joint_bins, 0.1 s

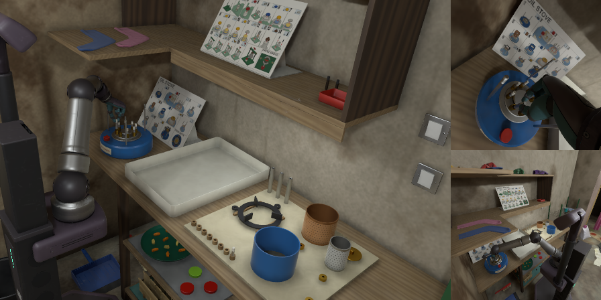R joints -54 44 5 60 -40 60 73, 491 508 160, 0 0 -100, 100 1 0, 0, tips 15 37 124, 16 56 125, 7 45 63, -10 42 56, -22 42 51. Torso joints 567. Base. Camera -363 -1188 1008, 61 64 -46, 75 -65 9

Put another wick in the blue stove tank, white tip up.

128 129 128 129 128 127 129 0 128 128 128 128 128 128 128 128 128 128 128 128 128 128 128 128 128 128 128
